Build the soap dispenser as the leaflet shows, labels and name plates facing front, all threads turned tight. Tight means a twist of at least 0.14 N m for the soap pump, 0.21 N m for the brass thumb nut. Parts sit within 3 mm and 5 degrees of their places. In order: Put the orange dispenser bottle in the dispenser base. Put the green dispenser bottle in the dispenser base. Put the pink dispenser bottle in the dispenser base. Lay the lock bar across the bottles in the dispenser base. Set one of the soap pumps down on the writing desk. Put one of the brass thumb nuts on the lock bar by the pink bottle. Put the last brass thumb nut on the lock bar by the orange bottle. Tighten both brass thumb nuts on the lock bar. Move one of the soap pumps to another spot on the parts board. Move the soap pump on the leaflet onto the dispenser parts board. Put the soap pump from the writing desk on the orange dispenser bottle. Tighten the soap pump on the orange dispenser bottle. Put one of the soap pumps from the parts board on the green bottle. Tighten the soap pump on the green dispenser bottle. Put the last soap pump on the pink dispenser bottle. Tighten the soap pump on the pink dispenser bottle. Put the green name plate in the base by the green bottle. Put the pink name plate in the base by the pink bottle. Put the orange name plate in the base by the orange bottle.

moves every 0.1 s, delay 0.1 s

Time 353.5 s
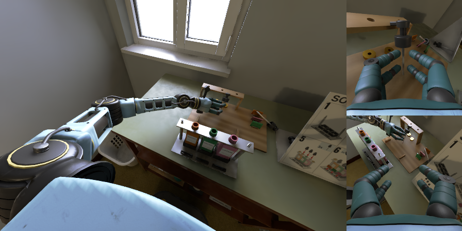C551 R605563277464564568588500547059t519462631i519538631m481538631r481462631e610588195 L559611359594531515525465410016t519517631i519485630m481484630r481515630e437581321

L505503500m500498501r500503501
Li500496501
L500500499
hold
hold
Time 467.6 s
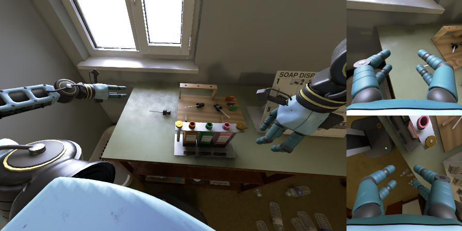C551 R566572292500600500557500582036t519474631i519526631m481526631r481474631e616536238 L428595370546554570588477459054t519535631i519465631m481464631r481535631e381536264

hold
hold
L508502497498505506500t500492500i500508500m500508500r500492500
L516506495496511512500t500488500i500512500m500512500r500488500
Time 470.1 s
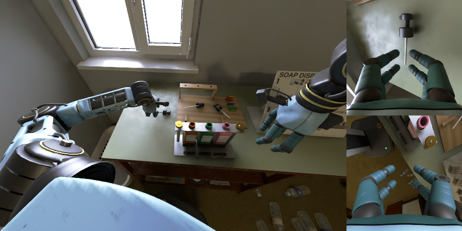C551 R566572292500600500557500582036t519474631i519526631m481526631r481474631e616536238 L471618360504588547489547412018t519517631i519483631m481483631r481517631e399574303

L500515506
L500512504
L500507502
hold
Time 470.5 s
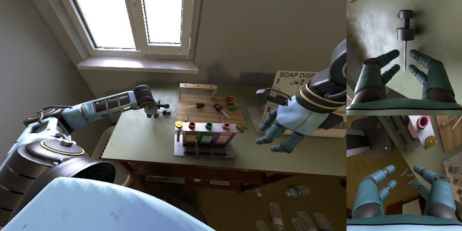C551 R566572292500600500557500582036t519474631i519526631m481526631r481474631e616536238 L471624363504588547489547412018t519517631i519483631m481483631r481517631e401577303

hold
hold
Lt500494500i500505500m500505500r500495500
hold
Lt500494500i500505500m500505500r500495500
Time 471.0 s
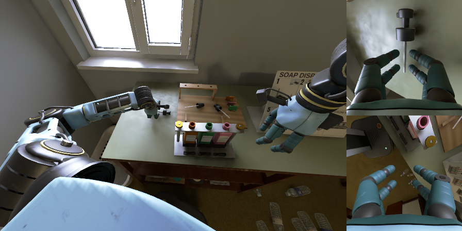C551 R566572292500600500557500582036t519474631i519526631m481526631r481474631e616536238 L471625363504588547489547413017t519516631i519483631m481484631r481516631e401577303

Lt500494500i500505500m500505500r500495500
Lt500494500i500505500m500505500r500495500
Lt500494500i500505500m500505500r500495500
Li500505500m500505500r500495500
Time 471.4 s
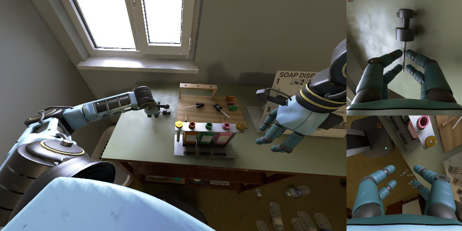C551 R566572292500600500557500582036t519474631i519526631m481526631r481474631e616536238 L471625363504588547489547413002t519508631i519490631m481490631r481510631e401577303

Li500505500m500505500r500495500
Lt500495497i500507497m500507497r500494497
Lt500494497i500508496m500509496r500492496
Lr500492496
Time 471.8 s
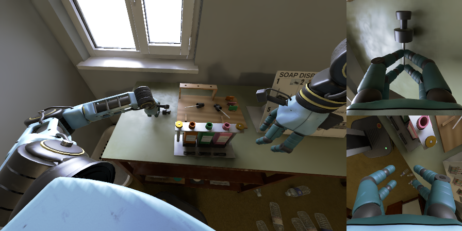C551 R566572292500600500557500582036t519474631i519526631m481526631r481474631e616536238 L471625363504588547489547413000t519504631i519494631m481493632r481507632e401577303

Lt500493497i500510495m500511495r500489495
Li500512494m500512494r500488494
Lt500491496i500513494m500513494r500487494
Li500514493m500513493
Lt500496498i500508496m500507496r500492496
Lt500506500i500498499m500496499r500503499
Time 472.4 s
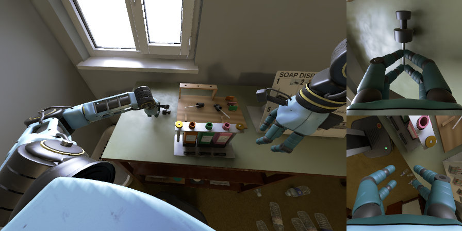C551 R566572292500600500557500582036t519474631i519526631m481526631r481474631e616536238 L471625363504588547489547413000t519504631i519493631m481495631r481506631e401577303

Lt500513500i500490500m500489500r500511500
Lt500512500i500490500m500489500
Lr500509501
hold
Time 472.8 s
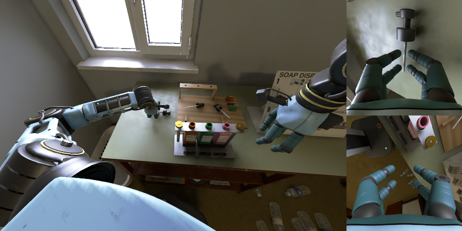C551 R566572292500600500557500582036t519474631i519526631m481526631r481474631e616536238 L471625363504588547489547413014t519516631i519485631m481485631r481515631e401577303

hold
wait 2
L500500500494501501500
L500500502488502502500
L501500504481503502500
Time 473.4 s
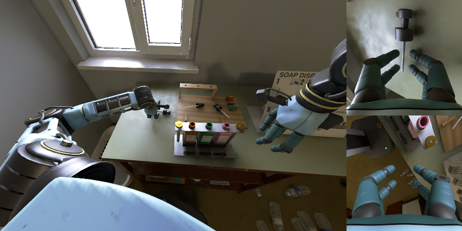C551 R566572292500600500557500582036t519474631i519526631m481526631r481474631e616536238 L471625363504589546489546412018t519518631i519483631m481483631r481517631e401577303

L501501505477503502500
L501501505476503502500
L501501504476503502500
L502500502480503502500
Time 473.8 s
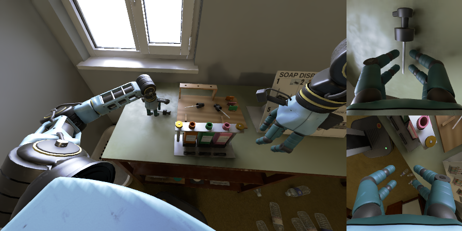C551 R566572292500600500557500582036t519474631i519526631m481526631r481474631e616536238 L471626365503598521485521403019t519518631i519483631m481482631r481518631e408580308

L502500501485503501500
L501500500492502501500
hold
hold
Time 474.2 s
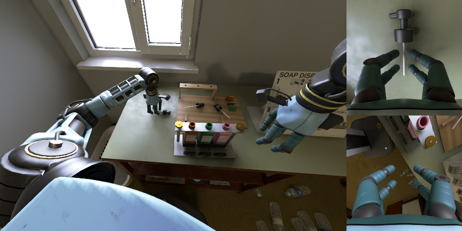C551 R566572292500600500557500582036t519474631i519526631m481526631r481474631e616536238 L472627365502600500481500402019t519518631i519483631m481482631r481518631e415581313

hold
Lt500495500i500504500m500504500r500495500
hold
Lt500495500i500504500m500504500r500495500
Lt500495500i500504500m500504500r500495500
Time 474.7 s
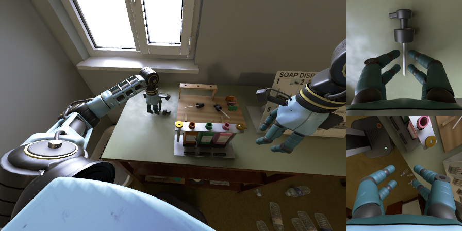C551 R566572292500600500557500582036t519474631i519526631m481526631r481474631e616536238 L472627365502600500481500402013t519514631i519485631m481485631r481515631e416581313

Lt500495500i500504500m500504500r500495500
Lt500495500i500504500m500504500r500495500
Lt500495500i500504500m500504500r500495500
Lt499500500i500499500m500502500r500495500
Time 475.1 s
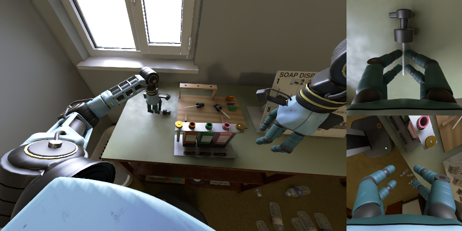C551 R566572292500600500557500582036t519474631i519526631m481526631r481474631e616536238 L472627365502600500481500402004t519509631i519489631m481489631r481509631e416581313

Lt500496498i500507497m500507497r500493497
Lt500491495i500515493m500514493r500486493
Lt500487493i500520490m500519490r500482489
Lt500488494
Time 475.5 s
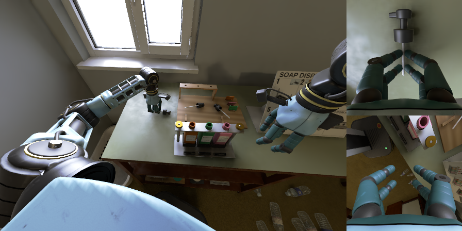C551 R566572292500600500557500582036t519474631i519526631m481526631r481474631e616536238 L472627365502600500481500402001t519507631i519490631m481490631r481507631e416581313

hold
Lr500484491
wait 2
R492494502502496503500t500501500i500499500m500499500r500501500 L500488498
R484488505503491506500 L502476495499500499500
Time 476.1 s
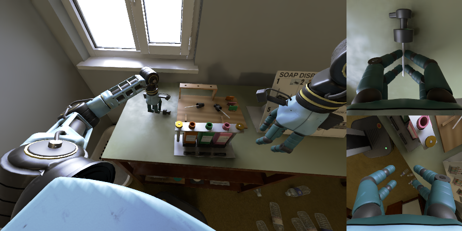C551 R566572292500600500557500582036t519474631i519526631m481526631r481474631e616536238 L472627365502600500481500402000t519506630i519491630m481491630r481506630e416581313

R473480509505486509500 L507466486494502494500
R466475512507482512500 L513462475489505488500e493487503
R460470514508479514500 L518459465485508482500e490484502
R457468515508477516500 L521458460482509480500e490484501
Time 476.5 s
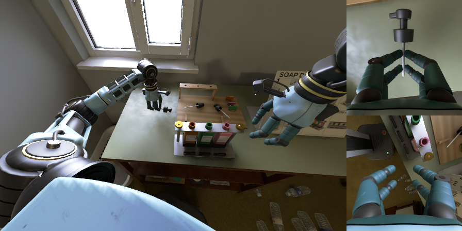C551 R557566295490599504544501590035t519475631i519526631m481525631r481475631e613535241 L474617361508600494479496402000t519506630i519491630m481491630r481506630e414578314

R456467516509476516500 L522457458480509480500
R455468517509475517500 L523458457479509480500
R455467517509476517500 L523458457479509480500e500496502
R456468517509476517500 L524458457479509481500e502497503
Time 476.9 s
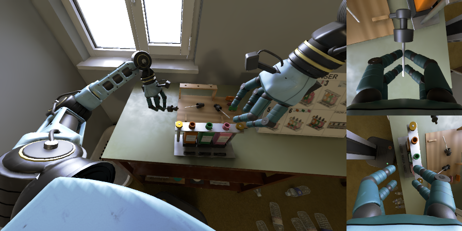C551 R541555301470595508516497599034t519475631i519526631m481525631r481475631e608534250 L483602346529591471466482408000t519506630i519491630m481491630r481506630e412574314

R458470515509478516500 L524458458478509482500e506500504
R462475513508480514500 L524458457477509482500
R470487509506486510500 L524458457476509483500
R478499506503492506500 L524459457476509483500
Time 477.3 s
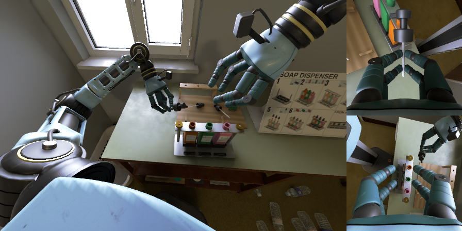C551 R525543307451587505490488599034t519475631i519526631m481525631r481475631e600534258 L492586331544572447451470418000t519506630i519491630m481491630r481506630e413573315

R488504502502497503500 L523461459477509485500
L522464462479508486500
L518471469483507489500
L513479477487505492500
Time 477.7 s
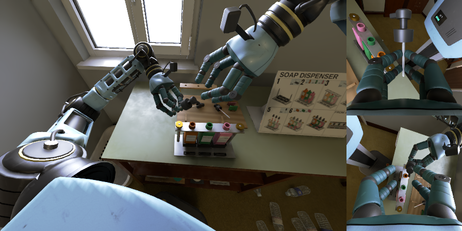C551 R519543309446584503483485597034t519475631i519526631m481525631r481475631e597535261 L500572316548547426436460434000t519506630i519491630m481491630r481506630e418578316

L507488487492503495500
R500499499
L501498497
hold
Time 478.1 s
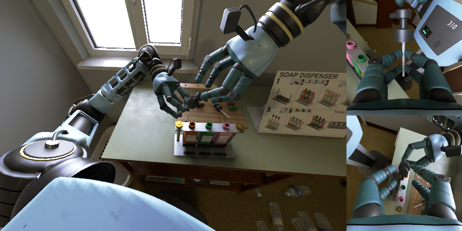C551 R519543309446584504483485597034t519475631i519526631m481525631r481475631e597536261 L503566311547534419430458442000t519506630i519491630m481491630r481506630e421580316

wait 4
R501500498
Lt500490495i500519490r500485492
hold
hold
R499502498497505501500
